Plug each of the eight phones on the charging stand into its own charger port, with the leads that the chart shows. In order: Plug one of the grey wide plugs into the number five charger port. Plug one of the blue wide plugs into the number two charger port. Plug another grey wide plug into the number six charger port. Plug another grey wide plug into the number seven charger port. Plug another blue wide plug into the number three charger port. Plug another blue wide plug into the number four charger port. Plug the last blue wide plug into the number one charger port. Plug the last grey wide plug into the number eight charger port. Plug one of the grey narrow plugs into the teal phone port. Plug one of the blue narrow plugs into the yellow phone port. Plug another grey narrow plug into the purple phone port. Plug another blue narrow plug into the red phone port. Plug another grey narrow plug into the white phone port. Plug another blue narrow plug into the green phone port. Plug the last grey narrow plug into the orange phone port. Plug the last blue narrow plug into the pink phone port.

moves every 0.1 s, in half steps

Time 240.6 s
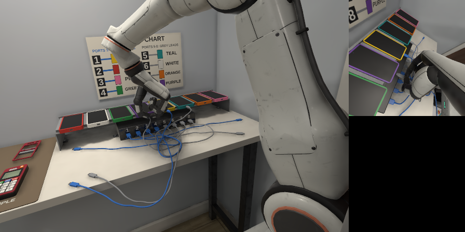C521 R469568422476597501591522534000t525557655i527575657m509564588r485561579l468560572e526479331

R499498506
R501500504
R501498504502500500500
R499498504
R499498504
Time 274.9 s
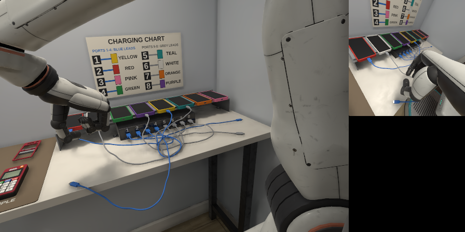C521 R434558365479597515560501580003t525549654i525585657m509561605r486557594l469555584e529475310

R515530425498464508500
R511550433498466510500
R504568454498472508500
R500578473499480506500
R499568487497488503500
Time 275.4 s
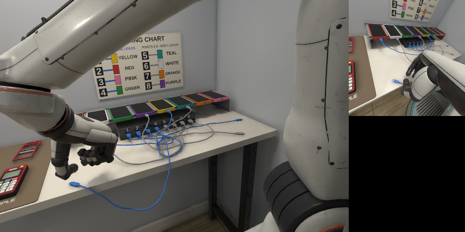C521 R434575351470595508537504593003t525549654i525585657m509561605r486557594l469555584e541473307

R499550496498494502500
R500524502
R502508502
hold
hold
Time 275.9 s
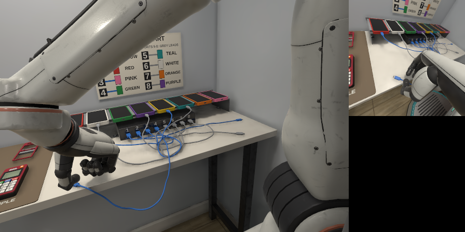C521 R434580351470595507536505593003t525549654i525585657m509561605r486557594l469555584e539474307

R502498502500498500500
hold
R498512502
R492540506500498500500
R490550508
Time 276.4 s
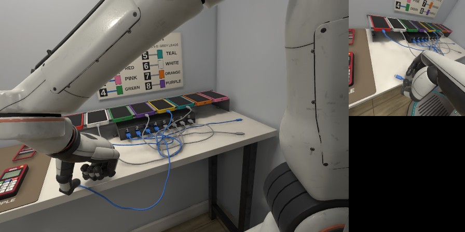C521 R433585352470595506534505594003t525549654i525585657m509561605r486557594l469555584e537474308

R493538505
R496520501
Rt500502500i500499501
Rt500504501i500497502
hold
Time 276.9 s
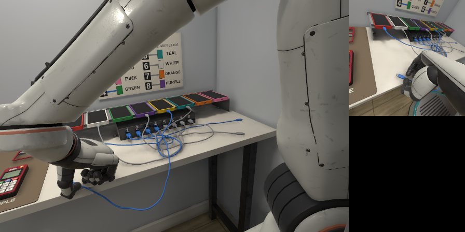C521 R432588352470595507534504594000t525552654i526581655m509561605r486557594l469555584e533474308

Rt500503501i500497502
Rt499503500i500497501
Ri500497501
Rt499503501i500497502
Ri500497502
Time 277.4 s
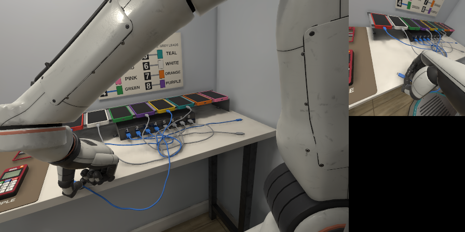C521 R432588352470595507534504594000t525556653i527577655m509561605r486557594l469555584e533474308

Rt500502501i500497501
Rt500503501i500500501
Rt500502499i500497499
Rt501509495i502491495m500500496r500500496l501501497
Rt502515491i503484491l501501496
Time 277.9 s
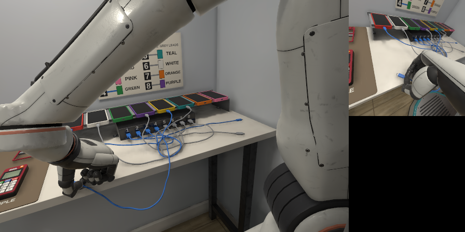C521 R432588352469595506534504594000t525557653i527576655m509562603r486557591l470556582e533474308

Rt502517491i503483491m500500495r500500496
Rm500500495r500500496l501501497
R502504500i503483490r500500496l501501497
R500498500m500500496r500501496l501501497
R502490498t502518490m500500496r500501496l500501497
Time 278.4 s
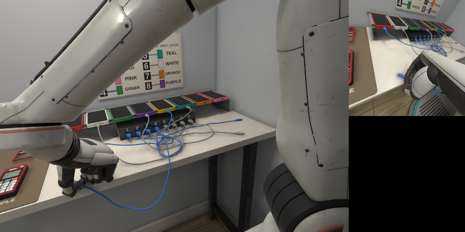C521 R432588352470595506534505594000t525557654i526575656m509562596r486558585l470558577e534474308

R502480498500500502500
R502470500t502515492i503486492m500500496r499501496l500501497
R502470500t501510495i502490495m500500496r499501496l500501497
R502480500t501509496i502491496m500501496l500501497
Rt501508496i502492496m500502498r500502498l500501498
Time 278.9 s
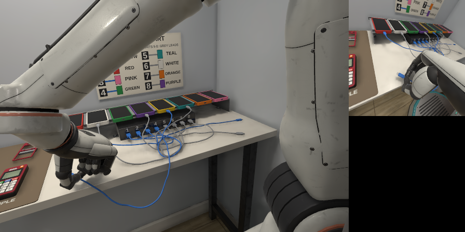C521 R432582352469595506534505594000t525557655i527575657m509562589r486559580l469560572e537474308

Rt501509496m500502499l500500499
Rr500502499
hold
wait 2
R502500502
hold
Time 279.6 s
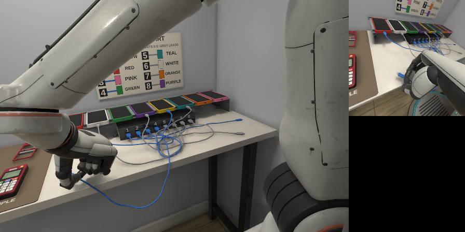C521 R432582352469595506534505594000t525557655i527575657m509564589r486561579l469560572e537474308

hold
hold
R497488514499514496500
R493476529495528493500
R492470537492534490500t501510495i501491495
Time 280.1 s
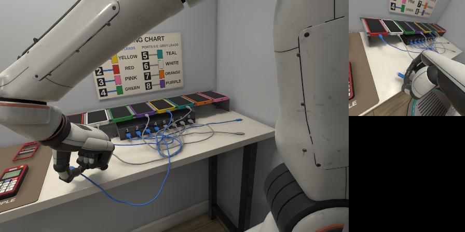C521 R431580355472596508543505590000t525557655i527575657m509564589r486561579l469560572e533475308

R493468539492534490500t501512494i501489494
R495470540492534490500t501514492i502487492
R498470545492536490500t502516491i503485491
R503472550492536492500t502518490i503483490
R512472554492536492500t502520488i503482488
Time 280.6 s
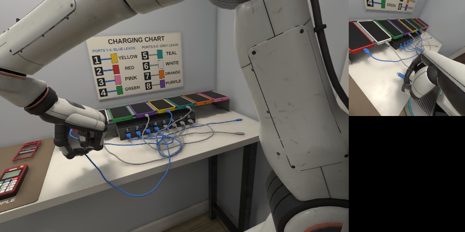C521 R431571368484599507573507568000t525557655i527575657m509564589r486561579l469560572e519479313

R527476563492536492500
R540480570491532494500
R558486579493526496500
R572494580495520497500
R575498578497516497500
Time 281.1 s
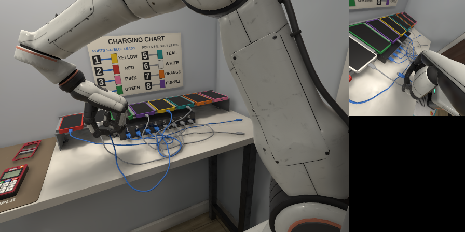C521 R445567388490599503588508547000t524557655i526575657m509564589r486561579l469560572e516481321

R566502580498514498500
R538504584498508498500
R510506582500504498500
R494504564
R486502544
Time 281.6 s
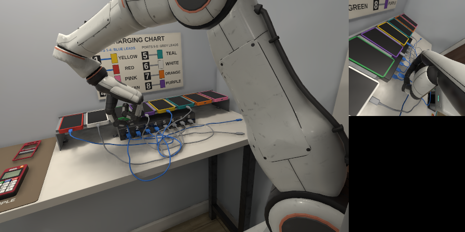C521 R451569408491600501591508541000t524557655i526575657m509564589r486561579l469560572e514484330

R487498530
R491498521502500500500
R498498510
Rt502516491i503485491
Rt501512494i502489494m500501498r499501499l500501499
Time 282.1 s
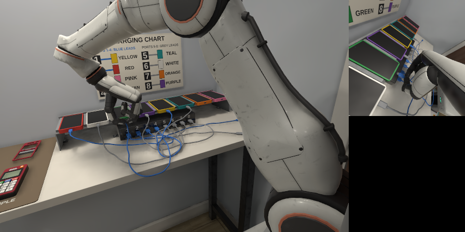C521 R449569412491600502591507541000t525557655i527575657m509564589r486561579l469560572e511486333

Rt501510495i502491495m500501499
Rl501500500
Rm500499501
hold
R502496498
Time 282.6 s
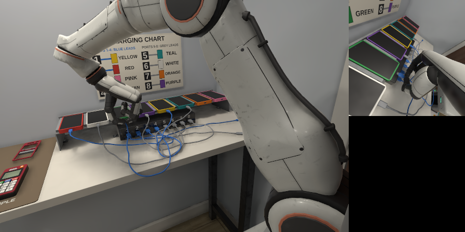C521 R449569412491600502591507542000t525557655i527575657m509564588r485561578l469560571e511486333

hold
hold
hold
R499500504500502498500
R498500508501504494500
R498500508
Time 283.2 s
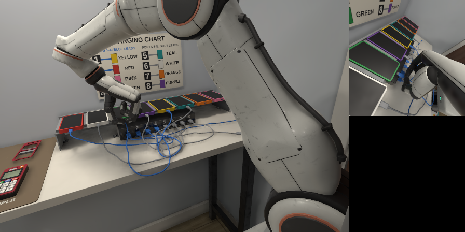C521 R449569412493600503591505540000t525557655i527575657m509564588r485561578l469560571e509487334

R499500506
R501498506r500500501
R501498504
R501498504
R501498504t501511494i501490494
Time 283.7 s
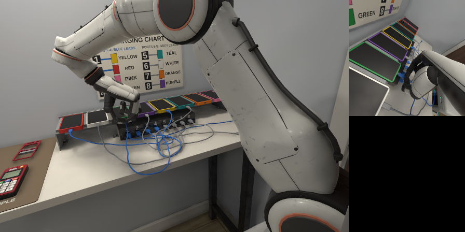C521 R448569414494600503592504540000t525557655i527575657m509564588r485561579l469560572e508488335

R501498504t501513493i501488493l500500501
Rt502515492i503486492
Rt502516491i503485491
Rt503518489i504483489
Rt503520488i504481488
R500494502
hold
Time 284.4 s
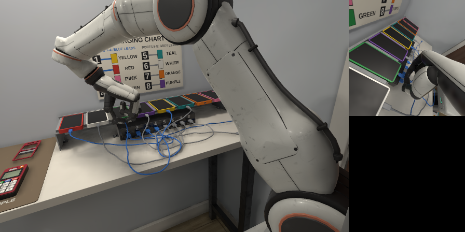C521 R448569414494600503592504540000t524557655i527575657m509564588r485561580l468560572e508489335

R499494504500500502500
R498496508499500506500
R496496507503500497500
R494496507507500485500
R494498509503500495500
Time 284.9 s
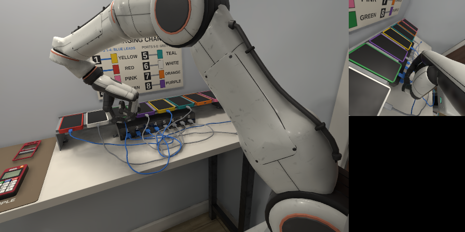C521 R447568414497600504592501540000t524558655i527575657m509564588r485561580l468560572e506490336

R497498512498500508500
R500496510
R498496510500498500500
R496496509
hold
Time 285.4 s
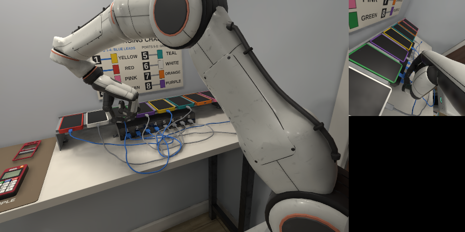C521 R447568415495600503592503540000t524558656i526575657m509564588r485561580l468560572e506490337

hold
R501498504m500500501l501499500
R502498498t503513491i503487491m500500503r500499502l501498503
R503498497t501501497i500500497m500498510r501495505
R502494498t500492499i499509499m500497512r500497511l501497510
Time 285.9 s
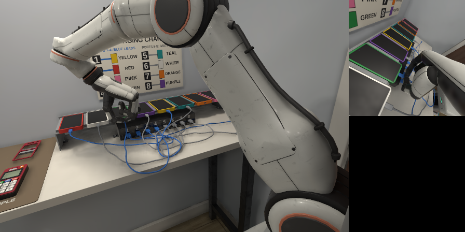C521 R447569415495600504592503540000t526558655i528575657m509563593r486559582l469558575e506489336

R503480497t499490500i498510500m499498511r500498510
R507468489i498509501m499500507l501499506
R520454476500504500500t500497500i499503500r500500503l501500503
R532448466502510500500i499500500m500501502r500500502
R547460474504522501500
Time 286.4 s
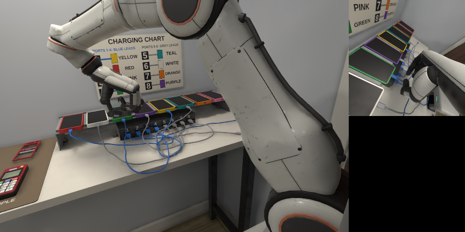C521 R449561412495600504592503538004t525548654i525586656m509561605r486557593l470556584e511486333

R557480484502534500500i500499500
R561494495502540500500
R560498499502540500500
R559500501502540498500
R559502501502538498500
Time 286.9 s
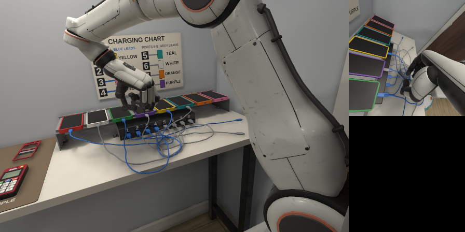C521 R465557409496599510600504504004t525548654i525585657m509562605r486557594l470556585e516483332

R559502501502540498500
R559500501502540498500
R559500501505540497500
R557500501505538497500
R557500502502538498500
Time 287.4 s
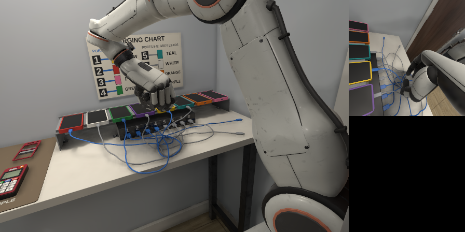C521 R481557410501599515595504468004t525548654i525585657m509562605r486557594l470556585e521482334

R555500502502538498500
R555502502503538497500
R555500500503538497500
R557500501503538497500
R557500502503538497500
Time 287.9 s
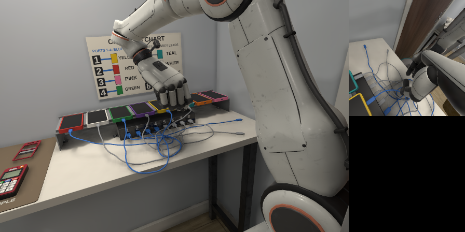C521 R496557410508598517577505437004t525548654i525585657m509562605r486557594l470556585e526481336

R557500502503540497500
R555500502503538497500
R555500502501538496500
R555500502501538496500
R554500504501538496500
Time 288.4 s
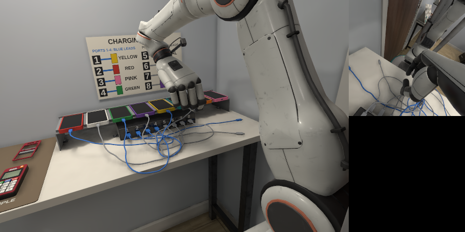C521 R510557411516597515552504415004t525548654i525585657m509562605r486557594l470556585e530481339

R556500504503538497500
R556504504501538496500
R556508504501538496500
R558514507501538494500
R559522509501536494500
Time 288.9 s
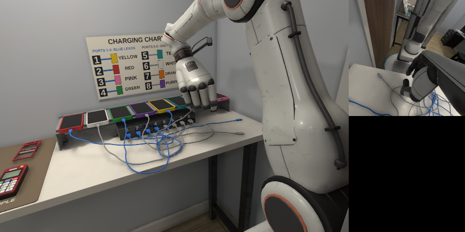C521 R527559412525596508515505401004t525548654i525585657m509562605r486557594l470556585e536482343

R560536514501536496500
R560548516501536496500
R560562517501534496500
R551568520500528498500
R539560517500520498500
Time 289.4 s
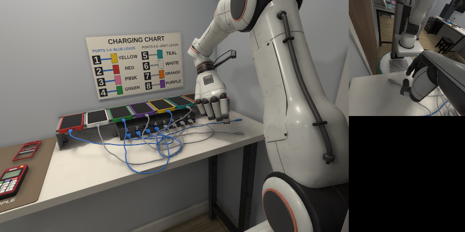C521 R543574416531595499482504402004t525548654i525585657m509562605r486557594l470556585e541486352

R526542512500512498500
R512520503
hold
R500496498
hold
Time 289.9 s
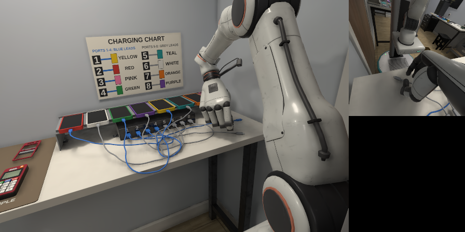C521 R546580417532595497477504403004t525548654i525585657m509562605r486557594l470556585e542488355

R500498500502500500500
hold
R505512497
R511534496
R515544497500498500500
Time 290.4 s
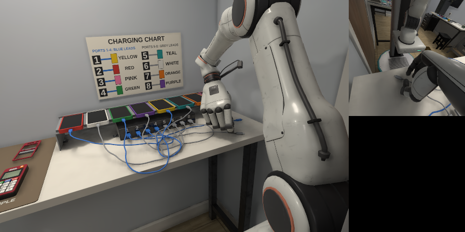C521 R547583417532595497477505403004t525548654i525585657m509562605r486557594l470556585e542488356

R513536499
R509520498
hold
Rt500504500i500497501
hold
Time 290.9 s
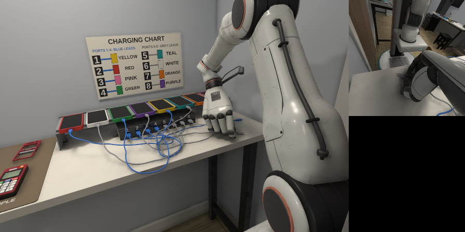C521 R548588417532595497477505403003t525549654i526584655m509562605r486557594l470556585e543489357

hold
Rt499503501i500497502
hold
Rt499503501i500497502
Rt499503500i500496501
